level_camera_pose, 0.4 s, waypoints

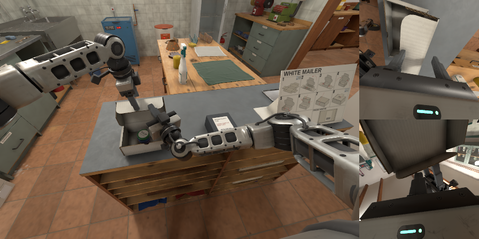R -109 335 387, -56 -11 82, -83 0 -56, 0. L -176 330 428, 9 99 11, -22 -9 97, 69. Base. Head -10 46. Camera 540, 0 72 70, 100 0 0
R473584347444489582417500444000 L456583357509599511478491597069 B500500500 E500500

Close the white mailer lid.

R479585338444503583417499444000 L455584357509599511479491597069
